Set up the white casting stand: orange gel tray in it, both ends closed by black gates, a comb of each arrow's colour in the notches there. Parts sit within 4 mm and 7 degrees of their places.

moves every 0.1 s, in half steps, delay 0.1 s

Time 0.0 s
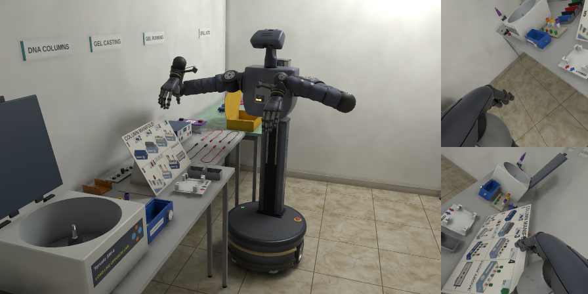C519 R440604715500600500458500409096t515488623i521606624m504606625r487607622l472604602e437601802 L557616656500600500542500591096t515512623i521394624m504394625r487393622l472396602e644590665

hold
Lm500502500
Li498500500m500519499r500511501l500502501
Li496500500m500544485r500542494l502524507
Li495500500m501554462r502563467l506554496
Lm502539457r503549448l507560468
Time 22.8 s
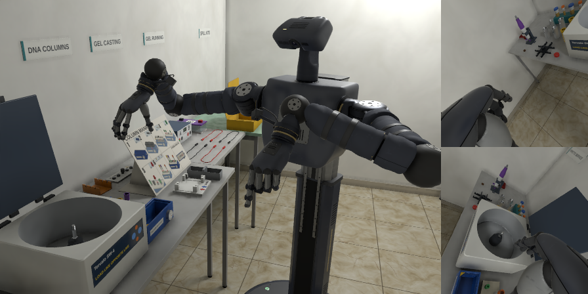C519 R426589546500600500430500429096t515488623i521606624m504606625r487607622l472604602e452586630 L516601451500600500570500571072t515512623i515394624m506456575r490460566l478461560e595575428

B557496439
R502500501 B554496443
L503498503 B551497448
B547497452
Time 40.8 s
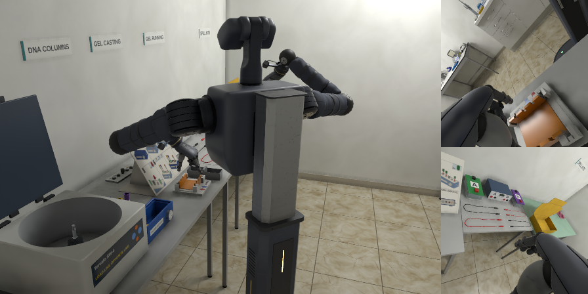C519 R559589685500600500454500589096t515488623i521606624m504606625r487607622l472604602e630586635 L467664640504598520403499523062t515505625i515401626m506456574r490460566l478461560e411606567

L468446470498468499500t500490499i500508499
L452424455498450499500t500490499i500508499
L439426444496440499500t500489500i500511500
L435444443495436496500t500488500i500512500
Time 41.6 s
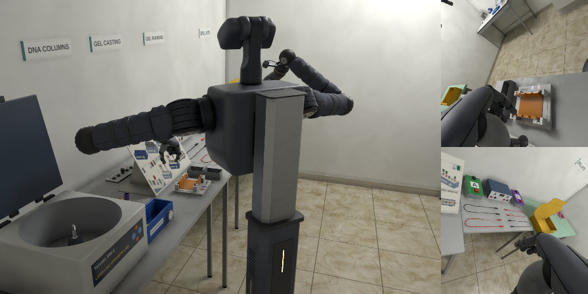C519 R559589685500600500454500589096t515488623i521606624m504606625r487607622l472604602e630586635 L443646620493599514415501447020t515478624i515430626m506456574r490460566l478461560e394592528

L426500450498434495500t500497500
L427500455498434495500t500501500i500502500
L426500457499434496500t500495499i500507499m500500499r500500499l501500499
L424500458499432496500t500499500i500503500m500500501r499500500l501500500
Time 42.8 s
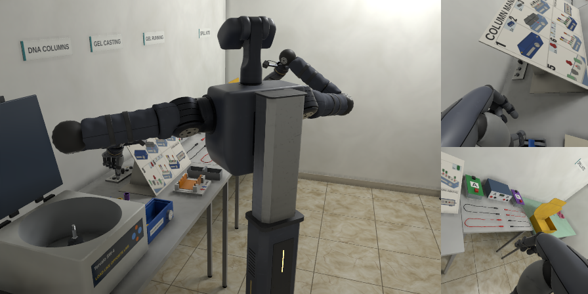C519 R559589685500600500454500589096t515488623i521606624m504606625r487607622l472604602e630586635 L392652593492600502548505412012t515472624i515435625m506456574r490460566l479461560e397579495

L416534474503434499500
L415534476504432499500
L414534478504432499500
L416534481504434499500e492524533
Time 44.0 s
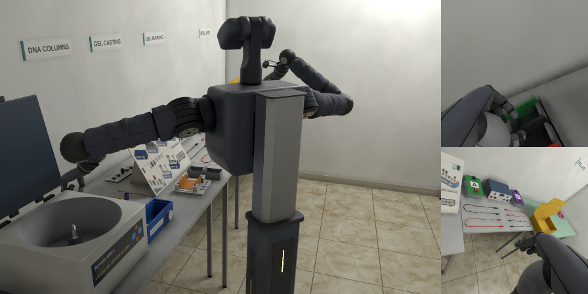C519 R559589685500600500454500589096t515488623i521606624m504606625r487607622l472604602e630586635 L354668584492600500600508498012t515472624i515435625m506456574r490460566l478461559e395591509

L500510500t500499500i500503500
L500520500t500496500i500505500
L500524500i500505500
L500524500t500497500i501505500
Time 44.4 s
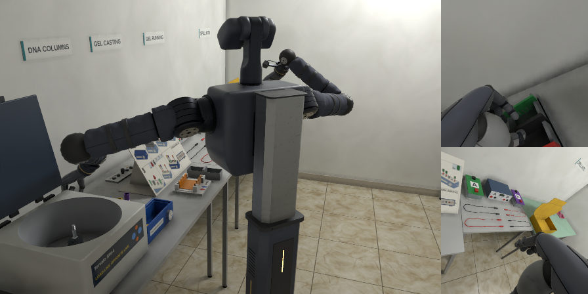C519 R559589685500600500454500589096t515488623i521606624m504606625r487607622l472604602e630586635 L354671584492600500600508497007t515469624i515439626m506456574r490460566l478461559e395592510

L500518500t500497500i501505500
L500510500t500497500i501505500
L500504500t500497500i501505500
Lt499497501i500505500
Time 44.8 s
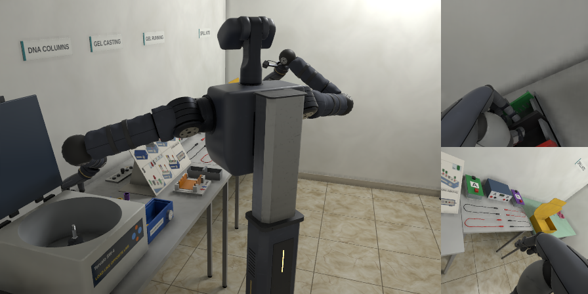C519 R559589685500600500454500589096t515488623i521606624m504606625r487607622l472604602e630586635 L354674584492600500600508497000t515466624i517445626m506456574r490460566l478461559e395594510

Lt499497501i500505500
L500498500t500495500
L500486500t501497499i501505499
L500470500t501492497i501508497m500500498r500500499l500500499
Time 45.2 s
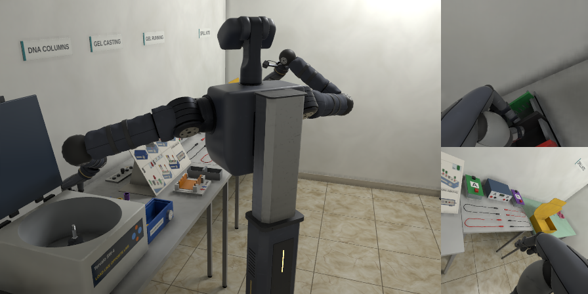C519 R559589685500600500454500589096t515488623i521606624m504606625r487607622l472604602e630586635 L354673584492600500600508497000t515465625i516447626m506456574r490460566l478461559e395593510

L504444501500502500500t501488496i502512496m500500497r500500497l501500497
L515422505500506500500t501487495m500500497
L541412515500518500500t501487496i502513495m500500497r500500497l501499497
L568420524500530500500m500500497r500500497
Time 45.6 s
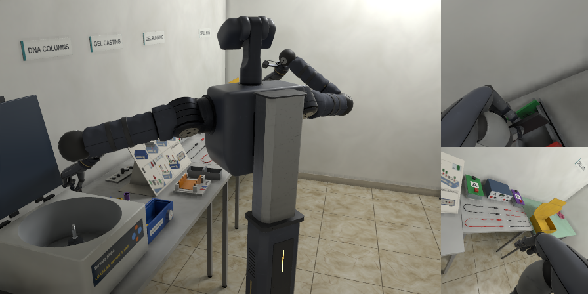C519 R559589685500600500454500589096t515488623i521606624m504606625r487607622l472604602e630586635 L358658586492600501599508491000t515464624i517448626m506456571r490460563l479461556e395587506

L590444534498540499500m500500497l501499498
L604468541497548501500m500500497r500500497l500500498
L611488546497552501500
L612498544498552499500m500500497r500499497l500500498
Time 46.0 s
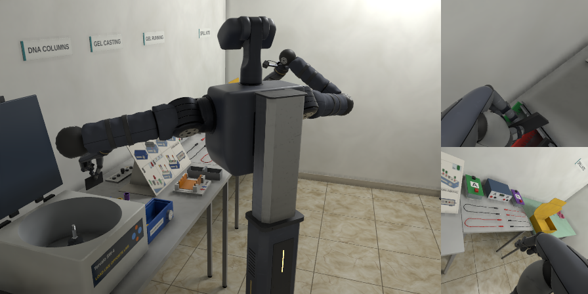C519 R559589685500600500454500589096t515488623i521606624m504606625r487607622l472604602e630586635 L380649594491600502590509458000t514464624i516448626m506456567r490460559l479460554e395585504

L612500544498550499500e497510520
L612500544497550501500m500500497l500499498e494510528
L612504544497550501500e497524533
L612508542500550500500t502487496m500499498r500499499l500499499e500530536
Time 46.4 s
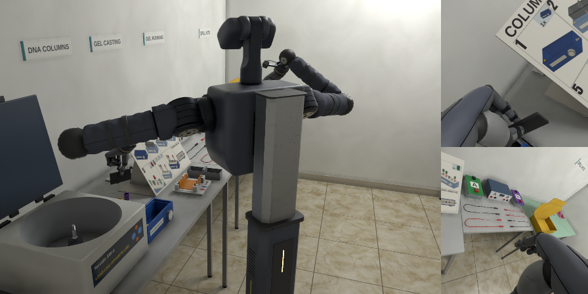C519 R559589685500600500454500589096t515488623i521606624m504606625r487607622l472604602e630586635 L404650603491600503568508427000t514464624i516448626m506456564r490459557l478459551e394589510

L612514544500550500500e501532545
L610520543499550502500
L612524542499550502500r499499499l500499500
L612526544499552502500
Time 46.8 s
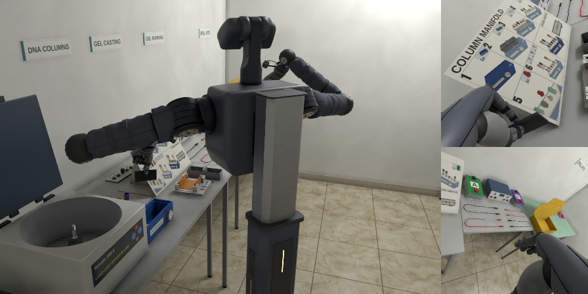C519 R559589685500600500454500589096t515488623i521606624m504606625r487607622l472604602e630586635 L429654613492599506536508407000t515464624i516448626m506455563r490458556l478459551e395597521

L612528544499552502500
L610526543500550500500e518534570
L607522540500548500500e519526572
L597516537501544503500e520522569
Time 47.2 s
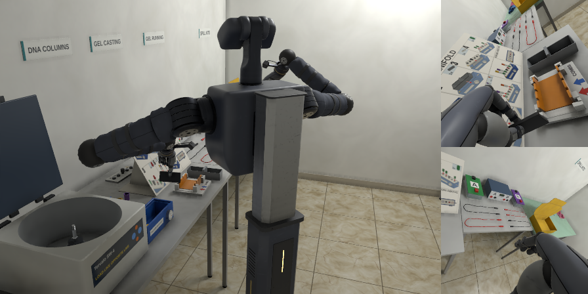C519 R559589685500600500454500589096t515488623i521606624m504606625r487607622l472604602e630586635 L453659622493599508499508400000t515464624i516448626m506455563r490458556l478458551e399605536

L573508528502532501500
L547502517500520500500
L521500507500510500500
hold
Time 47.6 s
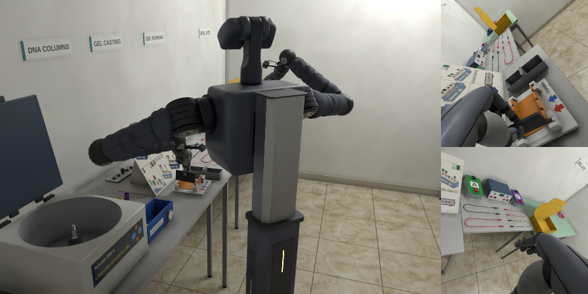C519 R559589685500600500454500589096t515488623i521606624m504606625r487607622l472604602e630586635 L464661627493599509481508402000t515464624i516448626m506455563r490458556l478458551e402608545

hold
hold
L500500500502492501500
L501500503501488503500
